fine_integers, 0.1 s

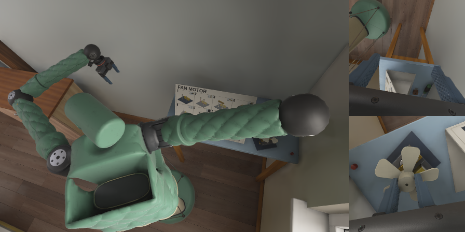R 24 -825 158, 1 0 -100, 63 78 0, 27. L 622 8 383, -12 -17 -98, 82 -58 0, 90. Base. Camera -312 -313 1296, 49 1 -87, -24 -96 -15
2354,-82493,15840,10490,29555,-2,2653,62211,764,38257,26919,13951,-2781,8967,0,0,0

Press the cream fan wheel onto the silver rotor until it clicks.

2367,-82499,15751,10484,29553,-14,1699,62214,759,38252,26925,13953,-2769,8967,-1,2,2
